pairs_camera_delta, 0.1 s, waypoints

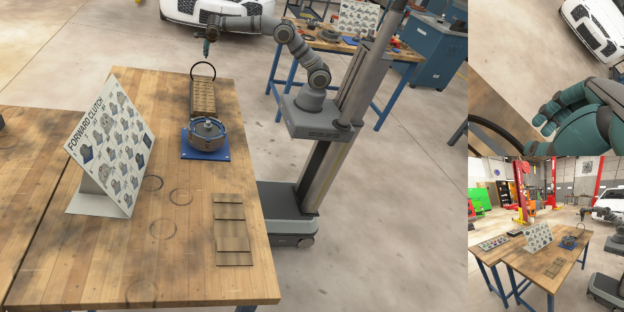R -143 -517 1558, -17 76 63, -10 -65 75, 15, tips 12 26 104, 20 53 105, 5 53 105. Base. Camera 1660, 17 -76 -63

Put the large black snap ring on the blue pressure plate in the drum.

position x=-3 y=+12 z=+10 rotation rx=+0.1 ry=-0.2 rz=+0.2 grip=+1 thumb thumb_x=+0 thumb_y=+0 thumb_z=+0 middle middle_x=-1 middle_y=+0 middle_z=+0 | base forward=+0 left=+0 turn_left=+0.0
